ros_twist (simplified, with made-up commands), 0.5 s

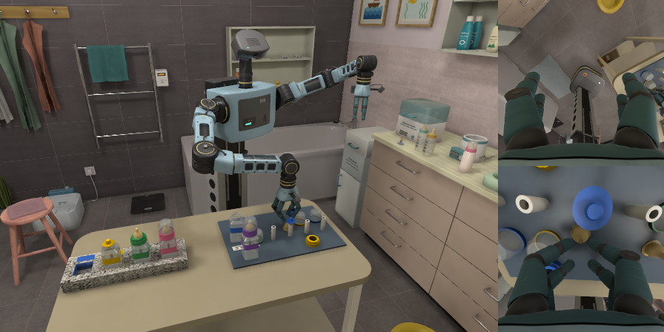R 465 -149 59, 0 0 -100, -35 -94 0, 20, tips 19 -18 131, 19 18 131, -19 18 131, -19 -18 131. L 428 365 369, 0 0 -100, 52 -86 0, 112, tips 19 66 131, 19 -66 131, -19 -66 131, -19 66 131. Base. Camera 1149 -941 757, -68 60 -42, 66 75 0

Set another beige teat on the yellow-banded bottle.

right_twist: {linear: {x: 0.000, y: 0.000, z: -0.018}, angular: {x: 0.00, y: 0.00, z: 0.00}}
right_gripper: {position: 0.020}
right_thumb: {thumb_x: 0.000, thumb_y: 0.000, thumb_z: 0.000}
right_index: {index_x: 0.000, index_y: 0.000, index_z: 0.000}
right_middle: {middle_x: 0.000, middle_y: 0.000, middle_z: 0.000}
right_ring: {ring_x: 0.000, ring_y: 0.000, ring_z: 0.000}
left_twist: {linear: {x: 0.000, y: 0.000, z: 0.000}, angular: {x: 0.00, y: 0.00, z: 0.00}}
left_gripper: {position: 0.112}
left_thumb: {thumb_x: 0.000, thumb_y: 0.000, thumb_z: 0.000}
left_index: {index_x: 0.000, index_y: 0.000, index_z: 0.000}
left_middle: {middle_x: 0.000, middle_y: 0.000, middle_z: 0.000}
left_ring: {ring_x: 0.000, ring_y: 0.000, ring_z: 0.000}
cmd_vel: {linear: {x: 0.000, y: 0.000}, angular: {z: 0.000}}
